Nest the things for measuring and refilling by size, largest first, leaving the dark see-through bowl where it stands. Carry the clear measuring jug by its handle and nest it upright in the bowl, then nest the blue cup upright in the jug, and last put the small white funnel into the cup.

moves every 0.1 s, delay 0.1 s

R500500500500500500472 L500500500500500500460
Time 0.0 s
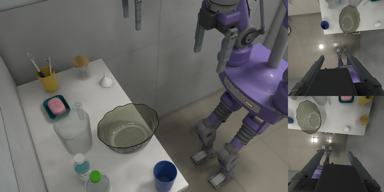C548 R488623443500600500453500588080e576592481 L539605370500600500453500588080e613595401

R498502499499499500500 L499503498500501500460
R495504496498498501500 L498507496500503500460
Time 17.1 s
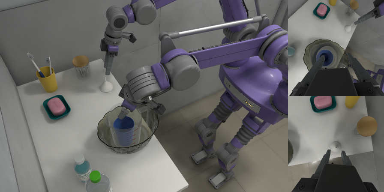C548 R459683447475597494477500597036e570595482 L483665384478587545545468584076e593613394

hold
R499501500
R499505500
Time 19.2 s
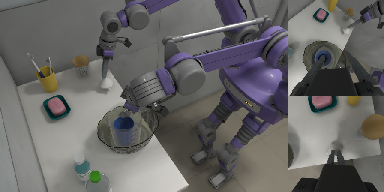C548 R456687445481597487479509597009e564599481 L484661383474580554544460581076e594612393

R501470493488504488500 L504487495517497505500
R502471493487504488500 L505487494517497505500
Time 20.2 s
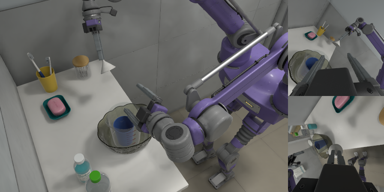C548 R459658436519580443508557582009e550610486 L489646376455528585547427549076e600611384

R510491478486504487500 L501496498506500501500
R511494476486504487500 L500498499503500500500
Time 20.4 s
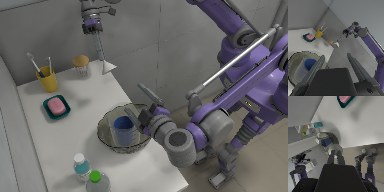C548 R460655431524571434517564575009e548611486 L490645376454522586548425545076e601612383

R512495474487504487500
R513495473487503487500
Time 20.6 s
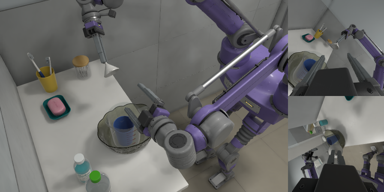C548 R464654424529559425528570566009e548612485 L490645375454521586548424544076e601612382

R513495473487504488500
R513495474487504488500
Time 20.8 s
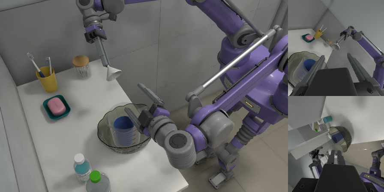C548 R466653419532551420534573560009e548612485 L490645375454521586548424544076e601612382

R514495473487504487500
R514495473487504487500
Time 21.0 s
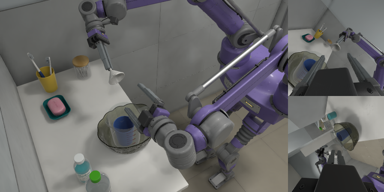C548 R469652413533540414542575551009e549611484 L490645375454521586548424544076e600612382

R515495472487503487500
R515496472487503488500
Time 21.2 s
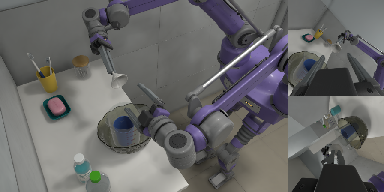C548 R472651407534528410551575542009e550611483 L490645375454521586548424544076e600612382

R515498473487504488500
R515498476489504489500
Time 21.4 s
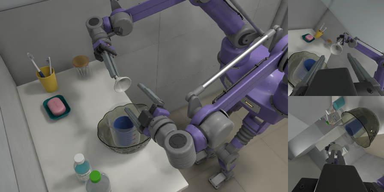C548 R475650401534515407559574533009e551610481 L490645375454521586548424544076e600612382

R513499480491503492500
R509500485493502494500
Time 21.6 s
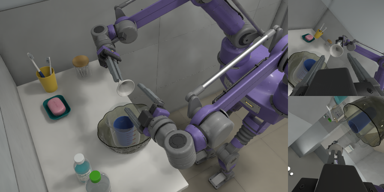C548 R478649396532505405565571526009e552610480 L490645375454521586548424544076e600612382

R505500491496501496500
R502500496498500498500
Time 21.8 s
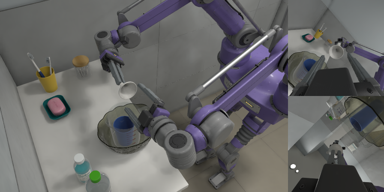C548 R480649393531499405568570522009e552610478 L490645375454521586548424544076e600612382

hold
hold
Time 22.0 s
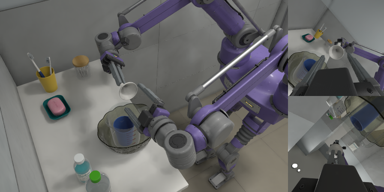C548 R480649392531498405569569521009e552610478 L490645375454521586548424544076e601612382

hold
L498501503
L496502507
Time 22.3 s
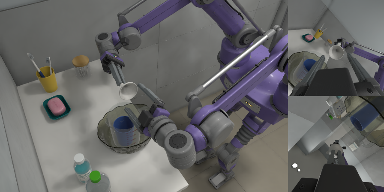C548 R480649392531498405569569521009e552610478 L490645375454521586548424544076e601612382

R500500500 L494503512
L493503515
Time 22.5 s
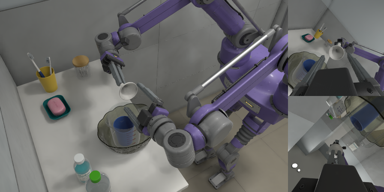C548 R480649392531498405569569521009e552610478 L489645377454521586548424544076e600612383

L493503515
L493503512500499500497
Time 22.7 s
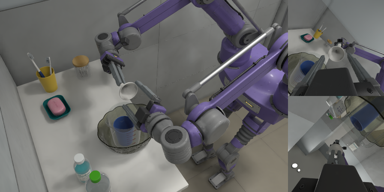C548 R480649392531498405569569521009e552610478 L487646380454521586548424544076e600612384

L495503509
L497502505
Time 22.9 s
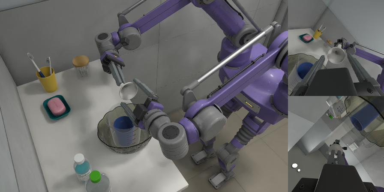C548 R480649392531498405569569521009e552610478 L486647383454521586547424544076e599611385

L499500502500500500497
L500500500500500500497
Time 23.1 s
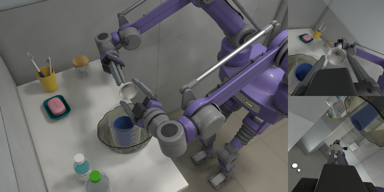C548 R480649392531498405569569521009e552610478 L485647384453521586547424544073e599611386

L500500500500500500497
L500500500500500500497
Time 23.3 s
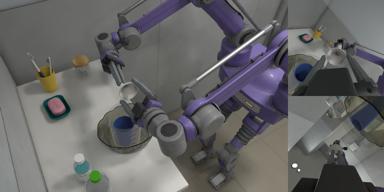C548 R480649392531498405569569521009e552610478 L485647384453521586547424544070e599611386

L500500500500500500497
L500500500500500500497
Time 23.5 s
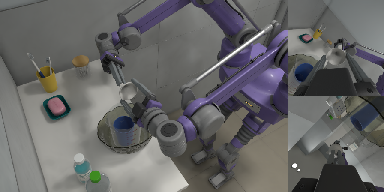C548 R480649392531498405569569521009e552610478 L485647384453521586547424544067e599611386

L500500500500500500497
hold
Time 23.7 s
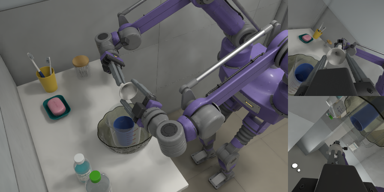C548 R480649392531498405569569521009e552610478 L485647384453521586547424544063e599611386

L500500500500500500497
R500500500500500500527
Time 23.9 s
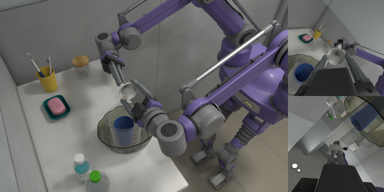C548 R480649392531498405569569521009e552610478 L485647384453521586548424544063e599611386

hold
hold
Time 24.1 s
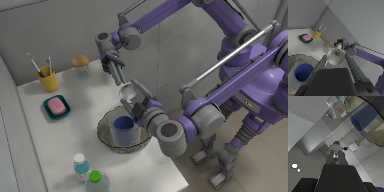C548 R480649392531498405569569521021e552610478 L485647384454521586548424544062e599611386

L500500500500500500497
hold
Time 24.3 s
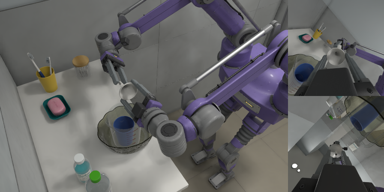C548 R480649392531498405569569521036e552610478 L485647384453521586548424544061e599611386

R498501504 L500500499498500499497
R495502510 L499501499496499498500
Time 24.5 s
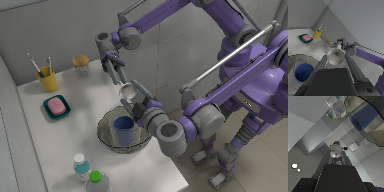C548 R480649392531498405569569521036e552610478 L485647384454521586547424544061e599611386

R491502520 L498501499492498496500
R488501528 L498501498489498495500
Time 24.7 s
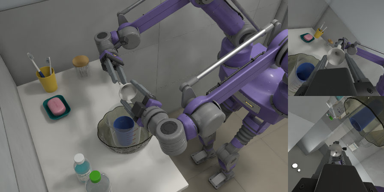C548 R479650395531498405569569521036e551610479 L485647384453526585545425548061e600611386

R486498536 L498501497486497493497
R485496541 L498502496484496492500
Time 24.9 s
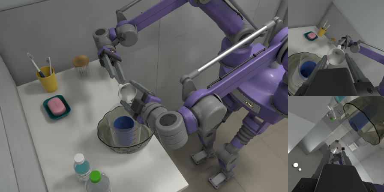C548 R476650402531498405569569521036e550611481 L484648383453535581541428555060e600609387

R487494540 L497502496483496492500
R490494533 L497502496483496492500
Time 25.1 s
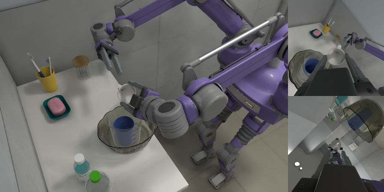C548 R473649412530498405569569521036e549612484 L484648382453548574535433566060e602607389

R494495523 L498502496483496491500
R496497514 L498502496483496491500
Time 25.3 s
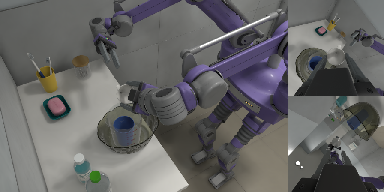C548 R471648418530498405569569521036e548612487 L483649382455560566529440575060e602606391

R498498506 L497501496483496492500
L497501495483495492500
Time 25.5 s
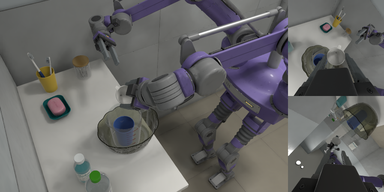C548 R470647421531498405569569521036e548612488 L483649381457571556524449583060e602605393

L497502495483495492500
R500500500 L498504496483496492500
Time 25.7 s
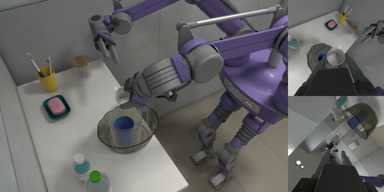C548 R470647421531498405569569521036e548612488 L482649379461582542516461591060e601605395

L498507496483496491500
L498510496483496491500
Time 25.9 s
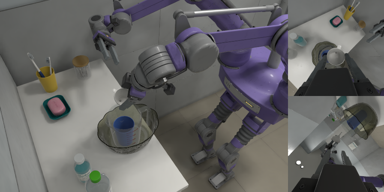C548 R470647421531498405569569521036e548612488 L482650379464587533513470594060e600606396

L497514496483496492500
L498517496483496492500
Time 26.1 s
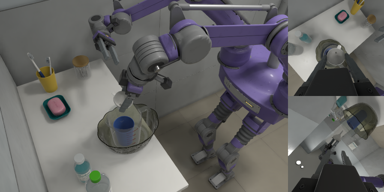C548 R470647421531498405569569521036e548612488 L481653378469593520508482598060e598607398

L498517496485496493500
L498515497488497494500
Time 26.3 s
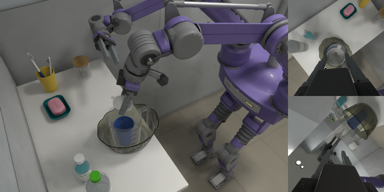C548 R470647421531498405569569521036e548612488 L480657377475597505504496600060e595608401

L499511498491498495500
L500507499494499497500
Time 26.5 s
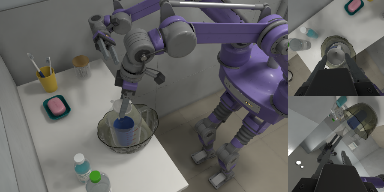C548 R470647421531498405569569521036e548612488 L480660376478598498502503600060e593610403

L500503500497500498500
hold
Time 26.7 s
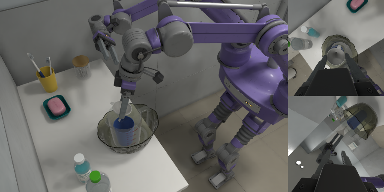C548 R470647421531498405569569521036e548612488 L480661376479598495502505600060e593610403

hold
L500505500
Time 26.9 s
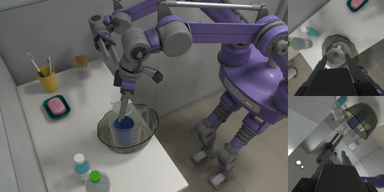C548 R470647421531498405569569521036e548612488 L480661376480598495502506600060e592610403

L501510500
L500517500
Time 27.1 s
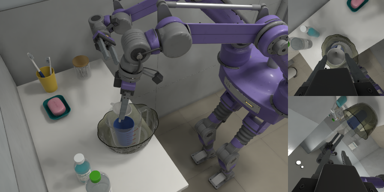C548 R470647421531498405569569521036e548612488 L480662376480598495502506600060e593610403

L500523500
L500527500
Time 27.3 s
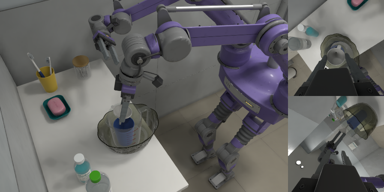C548 R470647421531498405569569521036e548612488 L480667376480598495502506600060e593609403

L500527500
L500522500
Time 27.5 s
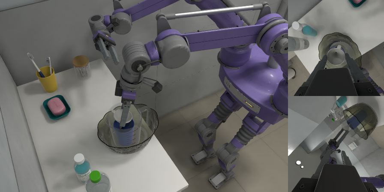C548 R470647421531498405569569521036e548612488 L480673376480598495502506600060e594609403

L500516500
L500510500
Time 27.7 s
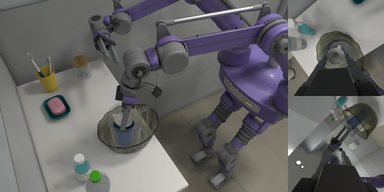C548 R470647421531498405569569521036e548612488 L480677376480598495502506600060e594609403

L500505500
L500502500
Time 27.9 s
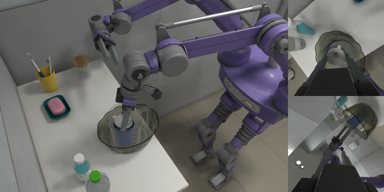C548 R470647421531498405569569521036e548612488 L480679376480598495502506600060e594609403

hold
hold
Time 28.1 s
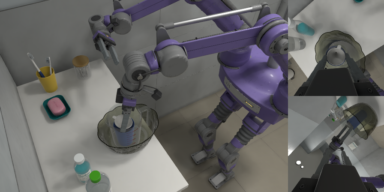C548 R470647421531498405569569521036e548612488 L480679376480598495502506600060e594609403

hold
L500500500500500500510
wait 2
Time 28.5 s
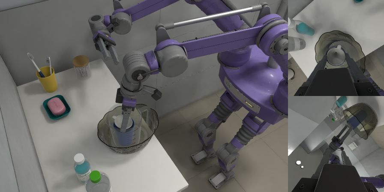C548 R470647421531498405569569521036e548612488 L480679376480598495502506600063e594609403

hold
L501497500
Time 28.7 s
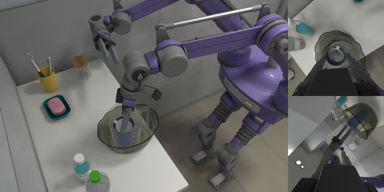C548 R470647421531498405569569521036e548612488 L480679376480598495502506600070e594609403

L502492500
L504484501
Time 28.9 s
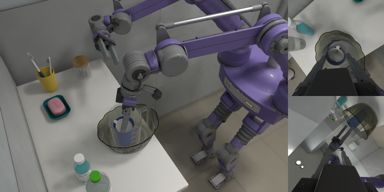C548 R470647421531498405569569521036e548612488 L480678376480598495502506600070e594609403

L508475503
L514468505500500500510
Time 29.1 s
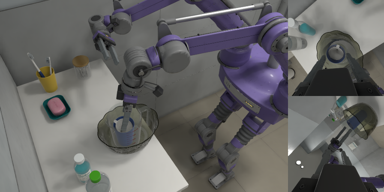C548 R470647421531498405569569521036e548612488 L481674377480598495502506600070e595608403

L522463506
L531464505
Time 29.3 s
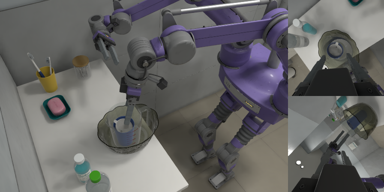C548 R470647421531498405569569521036e548612488 L485667378480598495502506600070e598605404

L540468503
L542473501
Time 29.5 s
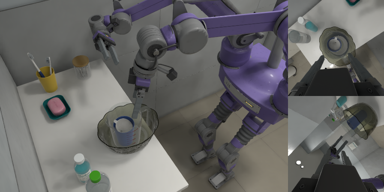C548 R470647421531498405569569521036e548612488 L493659379480598495502506600080e604600405

L540479500
L532485499
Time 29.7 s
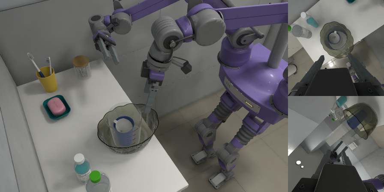C548 R470647421531498405569569521036e548612488 L502653379480598495502506600080e613594407

L521490500
L511494500
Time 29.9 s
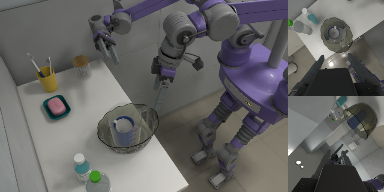C548 R470647421531498405569569521036e548612488 L508650378480598495502506600080e620590408

hold
hold
